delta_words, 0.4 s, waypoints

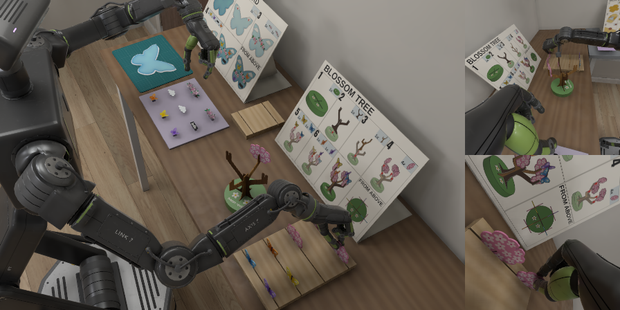R 265 1082 635, 30 84 -46, 90 -9 44, 0, tips 15 39 125, 17 53 126, 7 43 75, -10 40 66, -21 39 59. L -102 891 1077, -26 88 -39, -86 -3 50, 29, tips 15 -17 124, 15 -77 126, 6 -43 74, -10 -40 66, -21 -39 59. Base. Camera 1144, 0 76 65, 100 0 0

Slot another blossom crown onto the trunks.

R up 9t500508497i501492497m500500497r500500497l501501497 L right 0 open 1t500500500i500500500m500500500r500500500l500500500
